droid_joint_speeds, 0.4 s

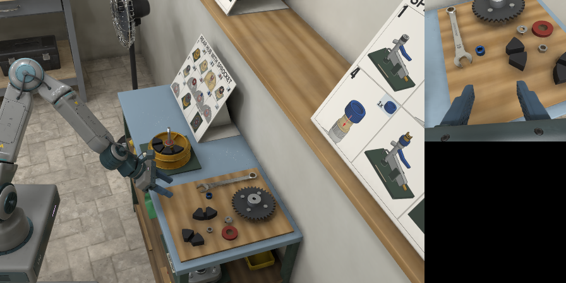R joints -79 46 -72 131 -45 -28 -97, 570 146 935, 75 3 -66, 4 -100 0, 56. Torso joints 482. Base. Camera 639 -905 2067, 5 75 -66, 100 -3 4

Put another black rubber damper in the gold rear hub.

[0.58, 0.17, 0.06, -0.10, 0.03, -0.27, -0.07, 0.50, 0.000, 0.000, 0.000, 0.000]
